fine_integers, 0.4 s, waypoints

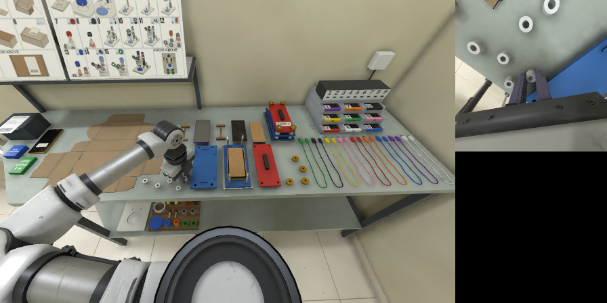R 582 163 20, 0 0 -100, 88 -48 0, 17. Base. Head 0 50. Camera 247 0 573, 64 0 -77, 0 -100 0
58184,16318,2031,-26993,-16055,55,1697,0,0,0,26,8729

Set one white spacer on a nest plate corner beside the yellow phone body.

57564,12195,6306,-28838,-12444,12,904,1,1,0,55,8724
